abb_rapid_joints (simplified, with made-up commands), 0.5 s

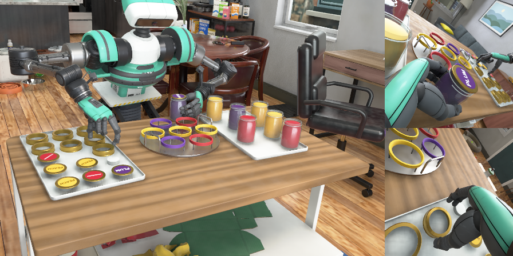R joints 68 91 -46 101 105 -58 -22, 533 -416 54, 1 1 -100, 87 49 1, 79, tips 15 -1 125, 23 93 126, 6 94 125, -10 41 66, -21 39 60. L joints 37 63 -48 138 52 -14 83, 410 -17 54, -16 -96 -24, -99 17 -2, 59, tips 15 -11 124, 21 -84 125, 4 -85 125, -13 -85 122, -28 -81 109. Torso joints 120. Base. Camera 1612 -965 580, -71 60 -37, 63 77 6
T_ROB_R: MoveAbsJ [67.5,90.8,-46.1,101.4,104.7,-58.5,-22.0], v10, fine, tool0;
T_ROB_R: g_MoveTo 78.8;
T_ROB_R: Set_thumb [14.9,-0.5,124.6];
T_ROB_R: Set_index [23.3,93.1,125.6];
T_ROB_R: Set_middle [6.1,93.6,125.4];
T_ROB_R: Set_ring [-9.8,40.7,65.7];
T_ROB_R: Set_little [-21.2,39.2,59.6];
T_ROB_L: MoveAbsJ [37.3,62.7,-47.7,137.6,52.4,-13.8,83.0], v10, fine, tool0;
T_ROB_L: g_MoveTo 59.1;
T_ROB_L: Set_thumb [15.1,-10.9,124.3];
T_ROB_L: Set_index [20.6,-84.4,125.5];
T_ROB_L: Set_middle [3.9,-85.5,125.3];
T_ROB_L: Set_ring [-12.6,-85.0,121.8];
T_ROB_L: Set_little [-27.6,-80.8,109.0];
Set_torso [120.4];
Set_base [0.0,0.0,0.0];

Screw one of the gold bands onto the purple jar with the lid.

T_ROB_R: MoveAbsJ [66.7,90.8,-46.8,101.6,104.2,-56.9,-22.0], v10, fine, tool0;
T_ROB_R: Set_thumb [15.0,-0.4,124.7];
T_ROB_R: Set_index [23.3,93.3,125.6];
T_ROB_R: Set_middle [6.0,93.7,125.5];
T_ROB_R: Set_little [-21.0,39.3,59.7];
T_ROB_L: MoveAbsJ [37.4,62.8,-47.9,137.5,52.7,-13.5,82.9], v10, fine, tool0;
T_ROB_L: g_MoveTo 44.1;
T_ROB_L: Set_thumb [15.1,-51.9,113.3];
T_ROB_L: Set_index [20.6,-61.4,122.5];
T_ROB_L: Set_middle [4.0,-71.4,123.2];
T_ROB_L: Set_ring [-12.5,-79.4,121.7];
T_ROB_L: Set_little [-27.6,-81.1,109.0];
